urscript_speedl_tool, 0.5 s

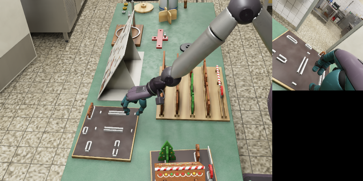R -67 941 980, -20 98 4, -97 -20 12, 26, tips 15 26 124, 24 67 125, 6 67 125, -10 40 66, -21 39 59. Base. Camera 1058, -4 64 76, 100 6 0

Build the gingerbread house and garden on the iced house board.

speedl(in_tool([-0.065, -0.219, -0.051, -0.04, -0.01, -0.01]), a=5)
rq_move(186)
set_thumb([0.000, 0.000, 0.000])
set_index([0.000, 0.000, 0.000])
set_middle([0.000, 0.000, 0.000])
set_ring([0.000, 0.000, 0.000])
set_little([0.000, 0.000, 0.000])
set_base([0.000, 0.000, 0.000])
